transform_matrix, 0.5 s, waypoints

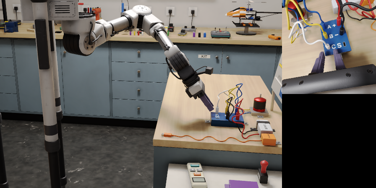R 748 -141 58, 57 -18 -80, -31 -95 -1, 26. Camera 235 -1492 582, 16 94 -32, 99 -17 1
matrix: 0.762 -0.306 0.571 0.748 -0.251 -0.952 -0.175 -0.141 0.597 -0.010 -0.802 0.058; gripper: 0.026

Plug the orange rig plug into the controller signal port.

matrix: 0.938 -0.341 0.067 0.654 -0.342 -0.940 0.001 -0.175 0.063 -0.024 -0.998 0.084
